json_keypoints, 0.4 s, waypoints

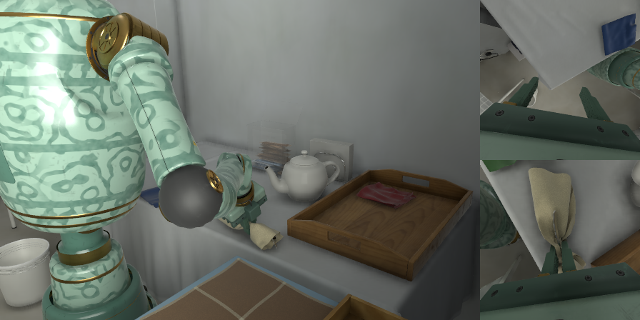R 311 -279 24, 41 18 -89, 91 -18 38, 9. L 369 391 284, 1 0 -100, -71 -71 0, 81. Base. Camera -332 -884 495, 68 66 -31, 69 -72 -5
{"right": {"points": [261.5, -301.0, 130.9, 297.5, -276.6, 18.1, 323.6, -281.7, 29.0]}, "left": {"points": [368.3, 392.0, 404.0, 333.5, 355.6, 283.8, 405.3, 427.2, 284.2]}, "base": [0.0, 0.0, 0.000]}

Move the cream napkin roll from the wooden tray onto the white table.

{"right": {"points": [264.5, -301.4, 133.1, 290.5, -274.8, 16.2, 336.5, -284.0, 35.4]}, "left": {"points": [368.4, 391.9, 404.0, 333.6, 355.5, 283.8, 405.4, 427.1, 284.2]}, "base": [0.0, -0.6, 0.000]}
